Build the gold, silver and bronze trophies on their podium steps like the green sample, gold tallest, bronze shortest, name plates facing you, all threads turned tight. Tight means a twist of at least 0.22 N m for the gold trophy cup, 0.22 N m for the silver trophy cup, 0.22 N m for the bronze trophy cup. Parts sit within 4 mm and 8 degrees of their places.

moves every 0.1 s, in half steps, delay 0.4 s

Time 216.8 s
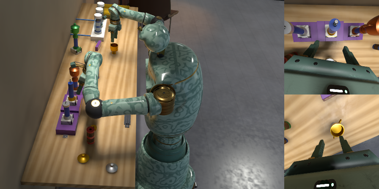C539 R477782746500600500531500595050e547738735 L446774592471596504512500599078e470737520

L562540497509440480500e501508494
L561538499510444482500
L551532501510452484500
L536522501508464489500
L520512499503482493500
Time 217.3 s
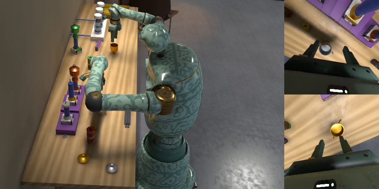C539 R477782746500600500531500595050e547738735 L463786591491599496455500589078e470733521

L506502499502494498500
hold
hold
L500500500
hold
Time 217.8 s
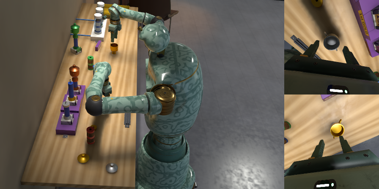C539 R477782746500600500531500595050e547738735 L471791591500600500432500573078e471735519

hold
L500502500
L502526500500502500500
L502548500
L502546500500502500500
L502530500
L502514500
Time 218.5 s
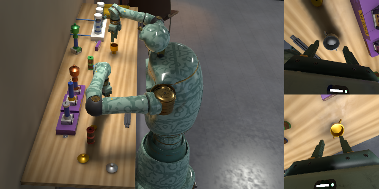C539 R477782746500600500531500595050e547738735 L471794591500600500433500574078e471737519

hold
hold
hold
hold
hold
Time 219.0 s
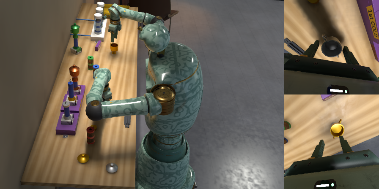C539 R477782746500600500531500595050e547738735 L471801591500600500433500574078e471743519

hold
L500500500500502500460
L500500500500502500460
L500498500500500500460
L500498500500500500490
L495486497500490500490
L488462490500472500490
L481448483500456500500
L472452478500442500500
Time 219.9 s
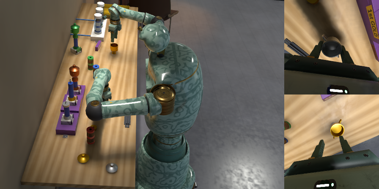C539 R477782746500600500531500595050e547738735 L471801591501600500434500575056e471743519

L468458474498432500500
L468460474498430500500
L468460474500430500500e510460482
L468460474500430500500
L468460474500432500500
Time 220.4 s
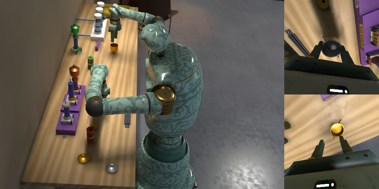C539 R477782746500600500531500595050e547738735 L466791587500600500410500544056e472731515

L466460475500432502500
L468462474498432502500
L468460474498432500500
L468460474500430500500
L468460474500430500500
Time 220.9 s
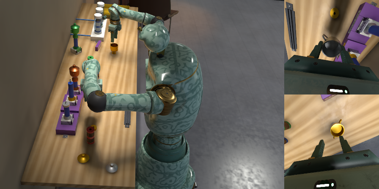C539 R477782746500600500531500595050e547738735 L457780580501600500402501478056e475719510

L468460474500432500500
L468460474500432502500
L468460474498430502500
L468460474500430500500
L468460476500432500500
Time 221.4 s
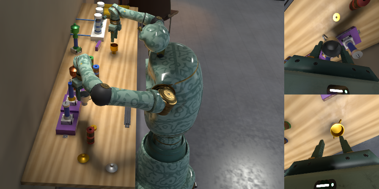C539 R477782746500600500531500595050e547738735 L447769573501600500437501422056e480707509

L468460474500432502500
L468460474498432502500
L468460474500430500500e503488510
L468460476500430500500e495504505
L468464474500430502500e495504505
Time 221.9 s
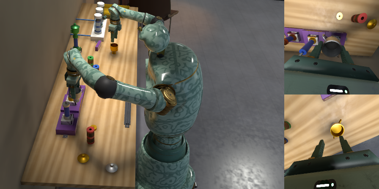C539 R477782746500600500531500595050e547738735 L438759566500600500499500400056e484698511

L468472474500430502500e493508505
L470484474498432500500e493512505
L472510478498440500500
L480542485500456502500
L489546492500474502500
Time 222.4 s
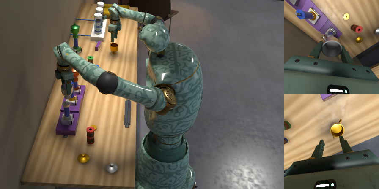C539 R477782746500600500531500595050e547738735 L429748559500600501562501422056e483698513

L497524494
L502502498500498500500
hold
hold
hold
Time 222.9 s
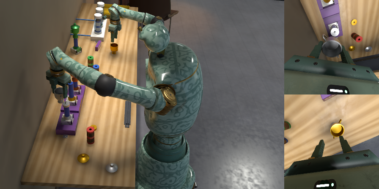C539 R477782746500600500531500595050e547738735 L423754555500600500589500454056e481701513

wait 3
L514502514
L526504528
L526502526
L519502517
L509504509
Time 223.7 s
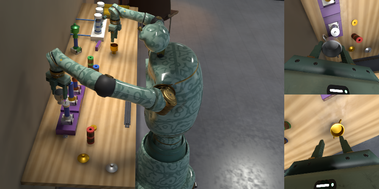C539 R477782746500600500531500595050e547738735 L423755555500600500589500454056e482701513

L503506504
L502510500
L502512500
L502510500
L502508500
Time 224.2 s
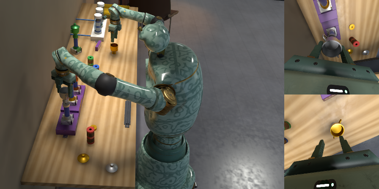C539 R477782746500600500531500595050e547738735 L428756561500600500589500454056e482700513

L500506500
hold
hold
hold
hold
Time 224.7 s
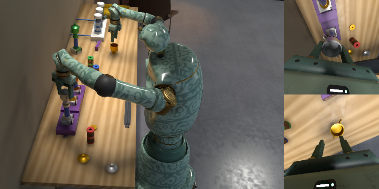C539 R477782746500600500531500595050e547738735 L428759560500600500589500454056e482701512

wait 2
L500500500
L500502500500508502500
L500502500500546500500
L500502502500586500500
L502502502502604500500
L502502500502608500500
L502502502502608500500
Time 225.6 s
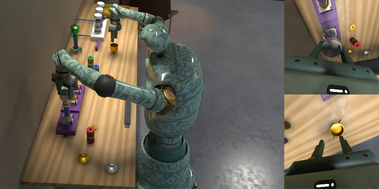C539 R477782746500600500531500595050e547738735 L428759560500600500585500448056e481702512

L502502502500610498500
L502504502500608498500
L502504502502608498500
L502504502502608498500
L502504502502608498500
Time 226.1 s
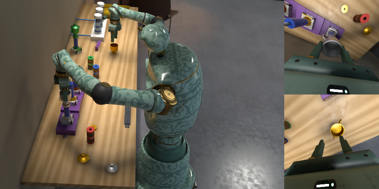C539 R477782746500600500531500595050e547738735 L428759561500600500503500400056e478712509

L504504501500608498500
L504504501500608498500
L504504499502608498500
L504504499502610498500
L504504499500610498500
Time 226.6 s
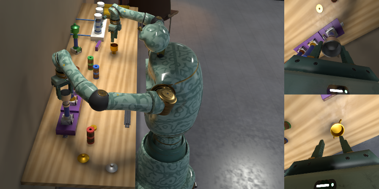C539 R477782746500600500531500595050e547738735 L428759561500600500416500446056e475721509

L504504501500608498500e497520505
L502504500500608498500e498510502
L502504500500608498500e498506502
L502504500500608498500e500504498
L502504500500608498500e500502500
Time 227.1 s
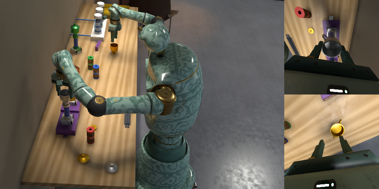C539 R477782746500600500531500595050e547738735 L428759561500600500410500545056e474728510

L502504500500608498500e500502500
L502504500500608498500e502500498
L500504500500608498500e500500500
L500504500500608498500e500504500
L500504500502608500500e500508498
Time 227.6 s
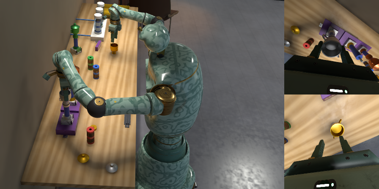C539 R477782746500600500531500595050e547738735 L428759561499600500492500600056e474729510

L500504500502602500500e500504498
L500504500500564500500
L500504502500522500500
hold
hold
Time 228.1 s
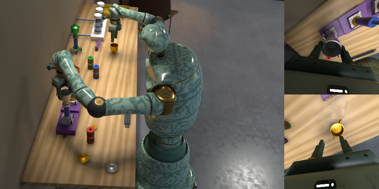C539 R477782746500600500531500595050e547738735 L428759560499600500581501559056e474729510

L500500500
hold
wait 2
L500498500
hold
hold
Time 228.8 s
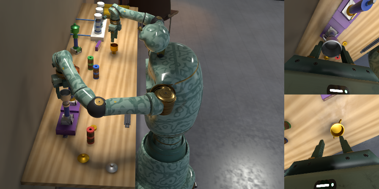C539 R477782746500600500531500595050e547738735 L428759560500600500590501543056e474729510

hold
L502498500500500500540
L502500500500500500540
L500500500500500500529
hold
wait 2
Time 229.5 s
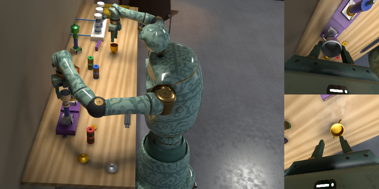C539 R477782746500600500531500595050e547738735 L428759560500600500590500543089e474729510

hold
L502502500500470500500
L504504499500424500500
L504502499500396502500
L502500500500390502500
L500498500500388500500
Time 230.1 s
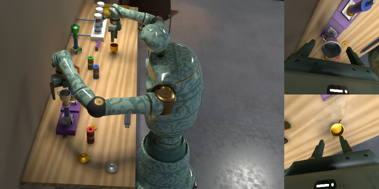C539 R477782746500600500531500595050e547738735 L428759560500600500590500543102e474729510

L500498500500388500500
L502498502500388502500
L502498502500388502500
L500498500500390500500
L500498500500390500500
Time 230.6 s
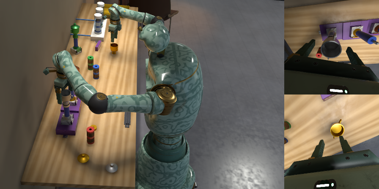C539 R477782746500600500531500595050e547738735 L428760560500600500510500599102e476719508

L500498500500388500500
L500498500500388500500e512460512
L500498500498390502500
L500498500498390502500
L502498500500390500500
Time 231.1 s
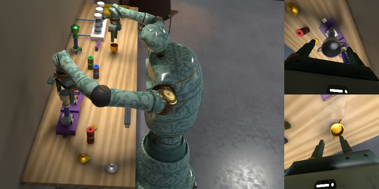C539 R477782746500600500531500595050e547738735 L428760561500600500424500565102e478711509

L500498498502388500500e505490503
L500498500500388502500e500500500
L500500498500388502500e500498500
L502498500500390500500e500500500
L502498500500390500500e500504498
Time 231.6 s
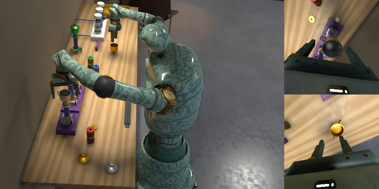C539 R477782746500600500531500595050e547738735 L428760561500600500407500464102e481701513

L500500500500388502500e500502498
L500500498500388502500e502498498
L502498498500418500500e500500500
L502498500500464500500
hold
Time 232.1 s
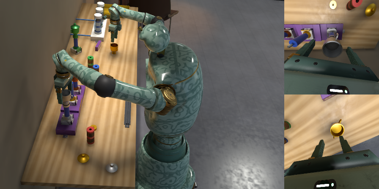C539 R477782746500600500531500595050e547738735 L428760561500600500498500400102e481701512

hold
hold
hold
L502500500500500500460
L502500500500500500460
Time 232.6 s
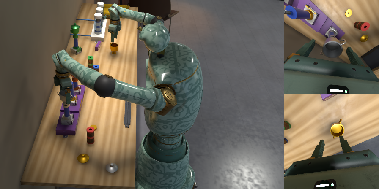C539 R477782746500600500531500595050e547738735 L428760561500600500545500411102e481701513

L500498500500500500460
L500498500502500500460
L502500500500500500460
L502500500500500500490
L502500500500512500490
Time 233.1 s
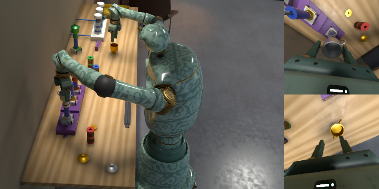C539 R477782746500600500531500595050e547738735 L428760561500600500545500410061e481701513

L500500500500552498490
L500500502500592498500
L502500500500610498500
L502502500502612498500
L502502500500612498500
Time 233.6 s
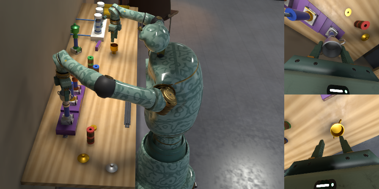C539 R477782746500600500531500595050e547738735 L428760561500600500528500404056e481703512

L502502502500612498500
L502502500500612498500
L502502500502612498500
L502502500502612498500
L504502501500612500500
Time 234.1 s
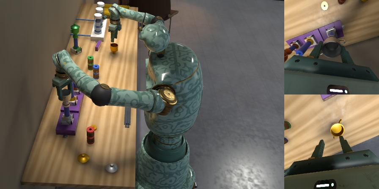C539 R477782746500600500531500595050e547738735 L428760561500600500430500429056e477713509

L504502501500612500500
L502502500500610498500
L502502500502612498500
L502502500502612498500
L502502502500612500500e496522503
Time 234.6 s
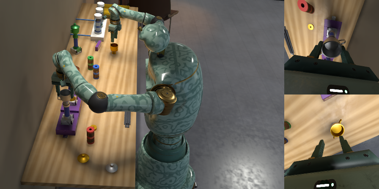C539 R477782746500600500531500595050e547738735 L429760561500600499404500528056e475723509

L502502502500612500500e498510502
L502502500502612498500e500504500
L502502500502612498500e500504498
L502502500502612500500e499502496
L500502502502612498500e500502500
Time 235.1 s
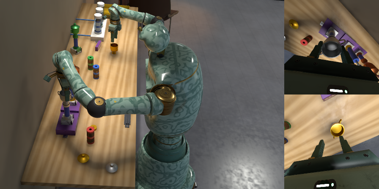C539 R477782746500600500531500595050e547738735 L429760561500600499479501598056e474729510

L500502502500612498500e502502500
L502502502502602500500e502502498
L502502500502560500500
hold
hold
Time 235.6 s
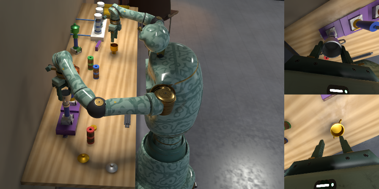C539 R477782746500600500531500595050e547738735 L428760560500600500569501573056e474729510

L500500500500500500500
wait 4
L500500500500500500500
hold
hold
hold
L502500500500500500540
L502500500500500500540
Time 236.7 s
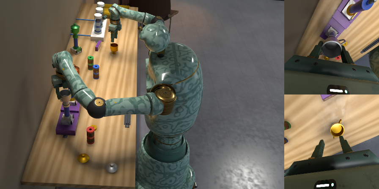C539 R477782746500600500531500595050e547738735 L428760560499600500591501542056e474729509

L500498500500500500531
hold
hold
hold
L502500500500484500500
L502502502500440500500
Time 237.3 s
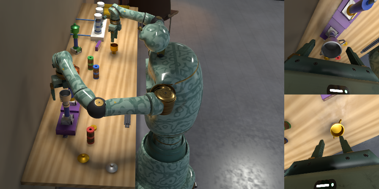C539 R477782746500600500531500595050e547738735 L428760560500600500591500542102e474729510

L502500502500402500500
L502500500500388500500
L502498500500388502500
L502498500498386502500
L502498500500386500500
L500498502500386500500
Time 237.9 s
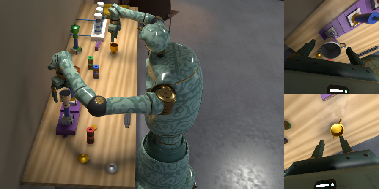C539 R477782746500600500531500595050e547738735 L428760561500600500557500582102e475723508

L500498500500388500500
L502498500500388502500
L502498500500386502500
L500498500500386500500
L498498500500386500500e511460517
